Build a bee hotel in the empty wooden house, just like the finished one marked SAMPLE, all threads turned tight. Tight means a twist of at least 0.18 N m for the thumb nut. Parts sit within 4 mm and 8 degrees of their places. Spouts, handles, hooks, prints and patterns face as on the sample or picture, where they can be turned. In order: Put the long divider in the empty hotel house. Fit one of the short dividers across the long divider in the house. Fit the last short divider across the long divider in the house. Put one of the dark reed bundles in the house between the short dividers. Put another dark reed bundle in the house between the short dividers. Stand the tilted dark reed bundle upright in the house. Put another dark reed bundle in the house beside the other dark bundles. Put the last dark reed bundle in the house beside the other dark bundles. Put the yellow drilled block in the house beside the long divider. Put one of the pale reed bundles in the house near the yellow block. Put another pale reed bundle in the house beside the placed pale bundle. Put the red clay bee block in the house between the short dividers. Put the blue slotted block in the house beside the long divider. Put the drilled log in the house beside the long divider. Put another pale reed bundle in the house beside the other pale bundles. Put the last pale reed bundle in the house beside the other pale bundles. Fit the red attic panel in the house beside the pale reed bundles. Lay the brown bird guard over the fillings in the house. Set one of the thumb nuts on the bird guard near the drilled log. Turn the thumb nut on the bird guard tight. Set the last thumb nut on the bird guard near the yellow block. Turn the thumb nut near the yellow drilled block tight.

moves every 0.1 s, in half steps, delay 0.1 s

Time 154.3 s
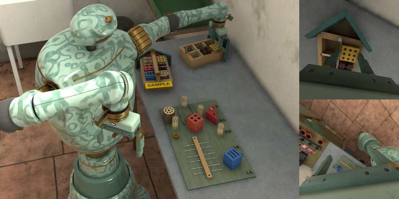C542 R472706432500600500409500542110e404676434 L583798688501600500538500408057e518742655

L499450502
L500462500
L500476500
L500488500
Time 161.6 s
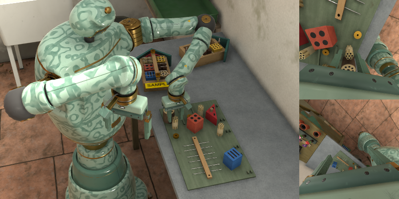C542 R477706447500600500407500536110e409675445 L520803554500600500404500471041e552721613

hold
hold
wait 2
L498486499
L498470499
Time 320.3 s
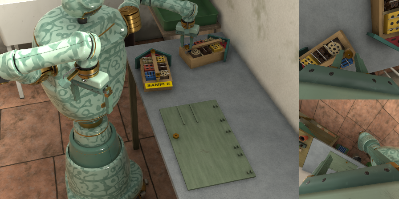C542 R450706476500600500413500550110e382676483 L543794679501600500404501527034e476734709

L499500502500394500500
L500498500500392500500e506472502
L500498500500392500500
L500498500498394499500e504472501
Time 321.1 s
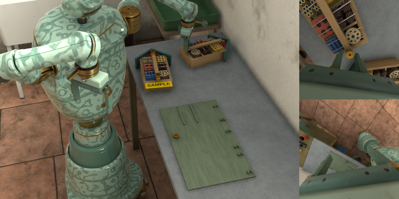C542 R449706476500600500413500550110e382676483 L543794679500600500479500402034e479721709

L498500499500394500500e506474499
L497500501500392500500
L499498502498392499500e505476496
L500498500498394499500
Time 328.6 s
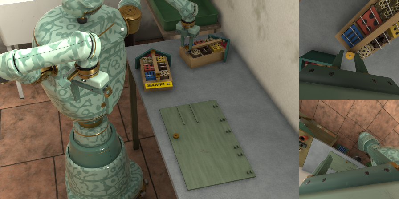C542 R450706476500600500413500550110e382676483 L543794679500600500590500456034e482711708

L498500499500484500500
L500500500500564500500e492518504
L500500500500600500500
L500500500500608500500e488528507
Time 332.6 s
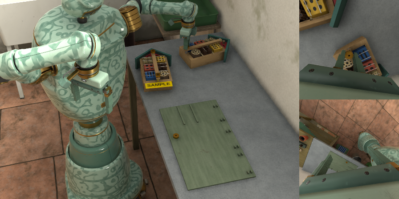C542 R450706476500600500413500550110e382676483 L543794679500600500546500589024e475748705

L501500498500562500500
hold
hold
hold
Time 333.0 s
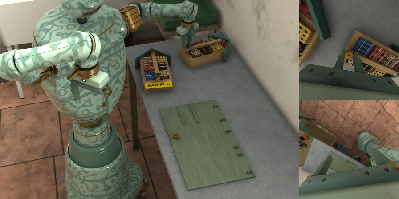C542 R449706476500600500413500550110e382676483 L543794679500600500582500558024e475753703

L498500499500456500510e498492503
L498500499498410499500
L500500500500394500500e498466513
L499500502500394500500
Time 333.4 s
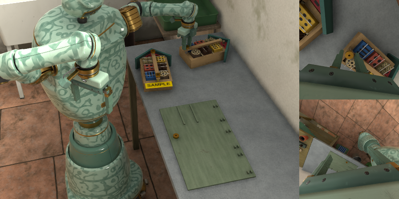C542 R450706476500600500413500550110e382676483 L543794679500600500558500581034e475750704

L500500500501392498500e498468511
L500498500501394498500e499470509
L499498502500394500500e499470509
L499498502500394500500
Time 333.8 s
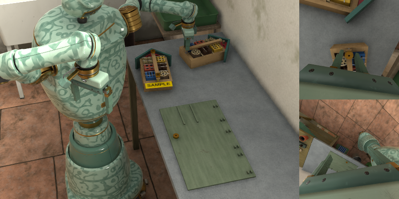C542 R450706476500600500413500550110e382676483 L543795679501600500481500598034e475743707

L500500500498394499500e503468507
L500500500498394499500e502476504
L500498500500394500500e505476503
L499498502500394500500
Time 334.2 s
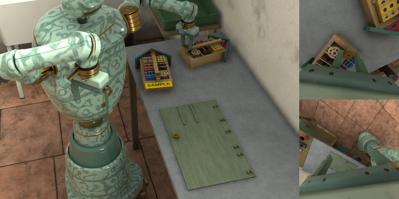C542 R450706476500600500413500550110e382676483 L543795679501600500416501554034e475736708

L500500500500394500500e504466505
L500500500500394500500e505472503
L499500502500392500500e506474502
L500498500500394500500
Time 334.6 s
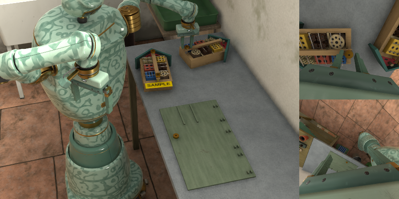C542 R450706476500600500413500550110e382676483 L543794679501600500403501476034e477729709

L500498500498394499500e504472501
L500498500498394499500e506478499
L499500502500394500500e504472501
L499500502500394500500e508472498
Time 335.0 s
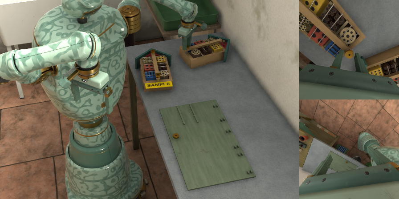C542 R450706476500600500413500550110e382676483 L543794679501600500451500413034e478723709

L500498500500394500500e508474498
L500498500498394499500
L500500500498392499500e507474497
L498500499500394500500e507478497
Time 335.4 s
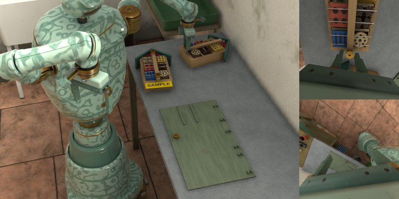C542 R450706476500600500413500550110e382676483 L543794679501600500530500405034e480716709

L500498500500394500500
L499498502500394500500e508474496
L499500502500394500500
L500500500498408499482e508480496
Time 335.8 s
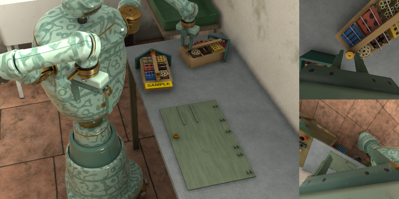C542 R450706476500600500413500550110e382676483 L543794679500600500590500456034e482711708

L500498500500484500500
L500498500500564500500e492518504
L500498500500600500500
L498498499500606500500e489530505
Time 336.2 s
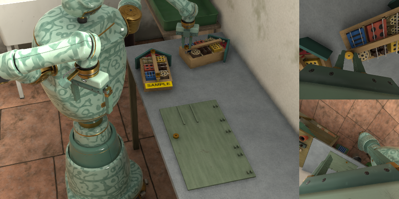C542 R450706476500600500413500550110e382676483 L543795679500600500595500470024e482710708

L498498499500608500500
L498498499500608500500e487528506
L498500499500606500500
L498500499500606500500e491530503
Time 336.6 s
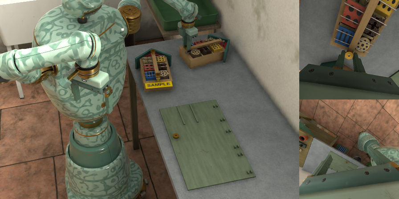C542 R450706476500600500413500550110e382676483 L543795679501600500543500410024e480716709

L497500501500606500500
L497500501500606500500e493532500
L499500502500606500500
L500500500500608500500e496530499
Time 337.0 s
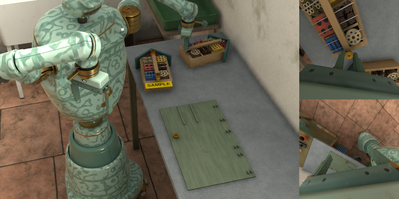C542 R450706476500600500413500550110e382676483 L543795679501600500464500407024e478722709

L500500500500608500500e493532500
L500500500500458500500
hold
hold
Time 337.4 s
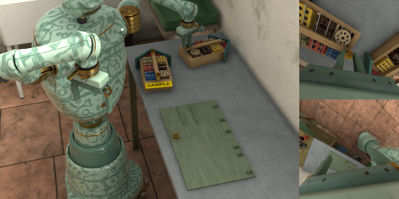C542 R450706476500600500413500550110e382676483 L543794679501600500431500427024e478724709

hold
hold
L500502500
L500504500e497510501
L500506500500504500500
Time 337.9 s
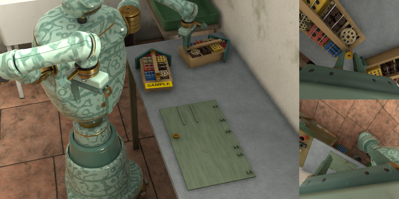C542 R449706476500600500413500550110e382676483 L543795679501600500445500417024e478722709

L500506500500510500500
L500506500500514500500
L500506500500512500500
L500506500500510500500
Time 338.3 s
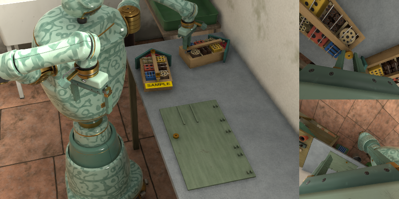C542 R449706476500600500413500550110e382676483 L543794679501600500441500420024e478723709

L500506500500508500500
L500506500500506500500
L500506500500506500500
L500506500500506500500
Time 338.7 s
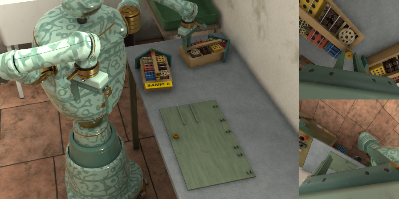C542 R449706476500600500413500550110e382676483 L543795679501600500437500422024e478723709

L500506500500506500500
L500506500500506500500
L500506500500508500500
hold
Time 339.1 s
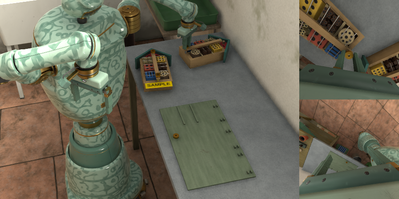C542 R449706476500600500413500550110e382676483 L543795679501600500435500424024e478723709

L500506500500506500500
L500506500500506500500
L500506500500508500500
hold
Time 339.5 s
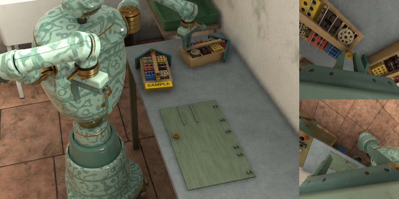C542 R449706476500600500413500550110e382676483 L543795679501600500433500426024e478724709

L500506500500506500500
L500506500500506500500
L500506500500508500500
L500506500500508500500
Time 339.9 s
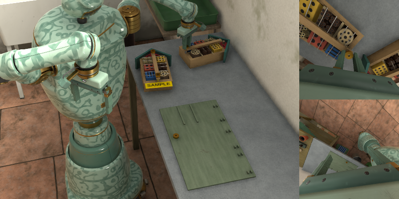C542 R449706476500600500413500550110e382676483 L543795679501600500431500428024e478724709

hold
L500506500500506500500e494512501
L500506500500508500500
L500506500500508500500
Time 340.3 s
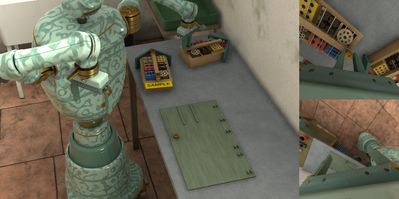C542 R449706476500600500413500550110e382676483 L543795679501600500429500430024e478724709

L500506500500508500500
L500500500500500500500
hold
hold
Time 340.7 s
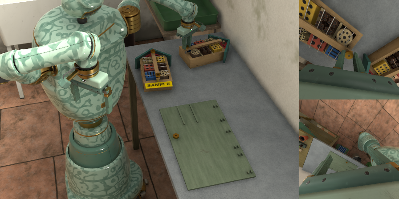C542 R449706476500600500413500550110e382676483 L543794679501600500427500431024e477725709

hold
hold
L500500500500498500513
hold
hold
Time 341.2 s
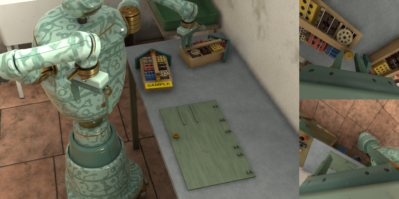C542 R450706476500600500413500550110e382676483 L543795679501600500428501431037e478725709

hold
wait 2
L501488498
L501476491500500500504
L499470466
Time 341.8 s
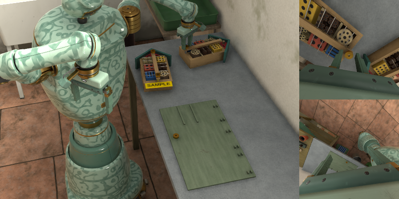C542 R450706476500600500413500550110e382676483 L543794679501600500428501431037e478724709

L500468438500498500500e531482497
L501476415500494500500e548486493
L502488403500492500500e567488486
L501496400499494502500e577492481
